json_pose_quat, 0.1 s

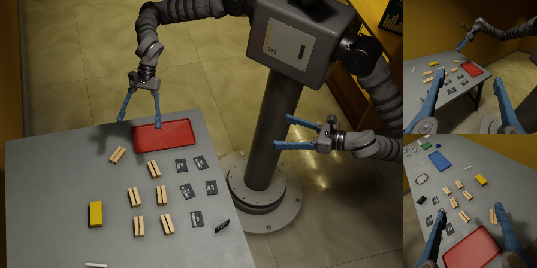R 584 -292 210, 66 30 -69, 34 -94 -7, 124. L 390 150 293, 19 -94 -28, -98 -16 -14, 124. Camera 1320 379 1443, -53 -30 -79, -56 83 6
{"right": {"position": [0.584, -0.292, 0.210], "rotation": [0.102, -0.908, -0.147, -0.380], "gripper": 0.124}, "left": {"position": [0.390, 0.150, 0.293], "rotation": [0.346, 0.580, -0.550, 0.492], "gripper": 0.124}}

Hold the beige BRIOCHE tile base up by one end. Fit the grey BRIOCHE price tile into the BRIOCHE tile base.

{"right": {"position": [0.583, -0.329, 0.175], "rotation": [0.064, -0.930, -0.109, -0.345]}}
